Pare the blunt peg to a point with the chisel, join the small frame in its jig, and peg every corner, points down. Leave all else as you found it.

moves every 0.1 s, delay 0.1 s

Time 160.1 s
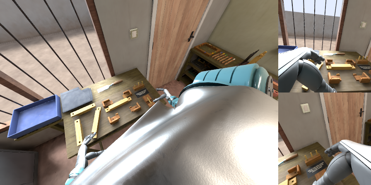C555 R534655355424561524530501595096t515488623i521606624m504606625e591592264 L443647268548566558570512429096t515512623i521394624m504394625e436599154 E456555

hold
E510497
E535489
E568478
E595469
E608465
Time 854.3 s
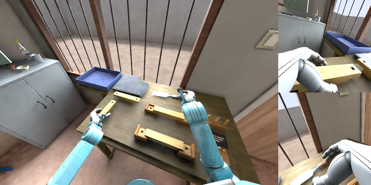C543 R557597349467558575591500540056t515511624i521582625m504582626e574613250 L440633343534557574591500459053t515487625i521419625m504419626e419612230 E491543

Lt500496500i500505500m500506500
Lt500496500i500505500m500506500
Lt500496500i500505500m500506500
Lt500496500i500505500m500506500
Lt499496500i500506500m500501500
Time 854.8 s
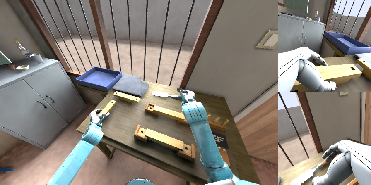C543 R557597349467558575591500540056t515511624i521582625m504582626e574613250 L440633343534557574591500459040t516482625i521426626m504428626e419612230 E491543

Lt499500500i500505500m500500499
Li500503500
Lt501486497i500509498m500507498
Lt502471492i500517495m500511497
Lt504461486i499524491m501514495
Li499523492
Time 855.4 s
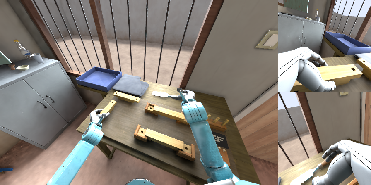C543 R557597349467558575591500540056t515511624i521582625m504582626e574613250 L440633343534558574591500459034t515480624i521431625m504430625e419612230 E491543

Li499524492m501514496
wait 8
L500499500m500515495
L500495500
L500488500
L500478500e494498505
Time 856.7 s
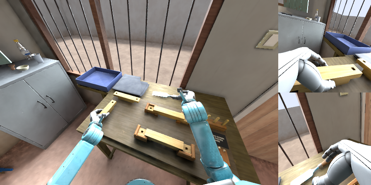C543 R557597349467558575591500540056t515511624i521582625m504582626e574613250 L440632343534558574591500459033t515479624i521431625m504430626e419612230 E491543

L501471500e494497507
L507467499e500498509
L515467497e507500510
L527475495500499500500e517503510
L537484494e524504510
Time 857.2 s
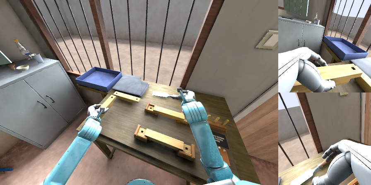C543 R557597349467558575591500540056t515511624i521582625m504582626e574613250 L443618342534558574591500459033t515479624i521431625m504430626e419611234 E491543

L547492492e521502514
L553497490500499500500e517499519
L555500490e525499517
L556500490500499500500e536501510
L557500489500499500500e542501506
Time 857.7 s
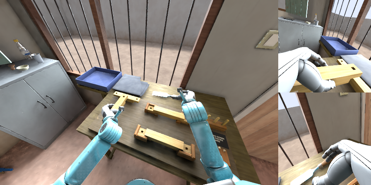C543 R557597349467558575591500540056t515511624i521582625m504582626e574613250 L467613338532558575592500461033t515479624i521431625m504430626e430612241 E491543

L557499490e538497511
L556499490500499500500e530491521
L555500490e525487527
L550504491e524486526
L543507492e523486521
